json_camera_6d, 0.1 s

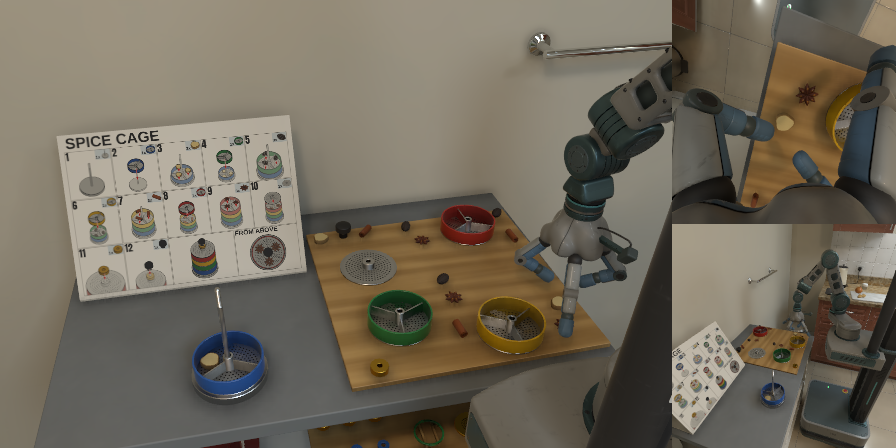R 395 113 1066, 1 83 56, -96 -15 24, 37, tips 0 -28 127, 124 0 139, 0 28 128, -124 0 138. Base. Camera 744, -1 -83 -56
{"arm": {"position": [0.395, 0.113, 1.066], "rotation": [-0.288, 0.535, -0.794, -0.958, -0.152, 0.245], "gripper": 0.037, "thumb": [0.000, -0.028, 0.127], "index": [0.124, 0.000, 0.139], "middle": [0.000, 0.028, 0.128], "ring": [-0.124, 0.000, 0.138]}, "base": [0.000, 0.000, 0.000]}

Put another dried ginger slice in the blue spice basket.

{"arm": {"position": [0.395, 0.116, 1.068], "rotation": [-0.297, 0.534, -0.792, -0.955, -0.157, 0.252], "gripper": 0.036, "thumb": [0.000, -0.028, 0.127], "index": [0.123, 0.000, 0.139], "middle": [0.000, 0.028, 0.128], "ring": [-0.124, 0.000, 0.138]}, "base": [0.000, 0.000, 0.000]}
